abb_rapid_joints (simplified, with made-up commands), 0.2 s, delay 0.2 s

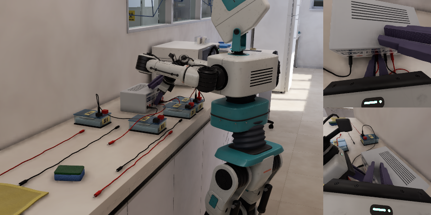R joints 75 19 -66 62 -68 57 -52, 623 65 1056, 14 85 -50, 99 -16 0, 20. L joints 99 21 -106 97 62 -69 116, 587 55 966, 56 -1 -83, 42 -85 30, 10. Torso joints 383. Base. Camera -1060 1480 1538, 72 -64 -27, -66 -75 1
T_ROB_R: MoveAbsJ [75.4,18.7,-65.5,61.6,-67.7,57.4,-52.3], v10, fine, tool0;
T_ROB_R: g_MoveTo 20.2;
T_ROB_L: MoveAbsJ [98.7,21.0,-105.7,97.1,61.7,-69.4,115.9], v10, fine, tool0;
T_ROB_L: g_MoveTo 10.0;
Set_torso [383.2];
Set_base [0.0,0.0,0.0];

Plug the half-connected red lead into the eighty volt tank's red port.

T_ROB_R: MoveAbsJ [75.4,18.6,-65.5,61.4,-67.7,57.4,-52.4], v10, fine, tool0;
T_ROB_L: MoveAbsJ [98.5,21.1,-105.9,97.1,60.8,-69.0,116.1], v10, fine, tool0;
T_ROB_L: g_MoveTo 25.0;
Set_base [0.0,-0.1,0.0];
